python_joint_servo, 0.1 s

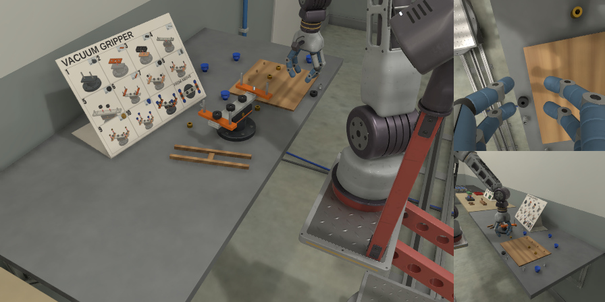R joints 47 12 123 1 45 -38, 586 -308 116, 1 1 -100, 99 -16 0, 36, tips 19 -26 147, 18 26 147, -18 26 147, -18 -26 147. Torso joints 379. Base. Camera 270 809 750, 36 -67 -65, -88 -47 0
arm.servo_j([0.816, 0.218, 2.139, 0.013, 0.787, -0.666])
arm.gripper.move(0.036)
arm.move_thumb(0.019, -0.026, 0.147)
arm.move_index(0.018, 0.026, 0.147)
arm.move_middle(-0.018, 0.026, 0.147)
arm.move_ring(-0.018, -0.026, 0.147)
torso.move(0.379)
base.move(0.000, 0.000, 0.000)

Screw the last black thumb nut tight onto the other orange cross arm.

arm.servo_j([0.920, 0.304, 2.096, 0.000, 0.738, -0.882])
arm.move_thumb(0.019, -0.025, 0.147)
arm.move_index(0.018, 0.027, 0.147)
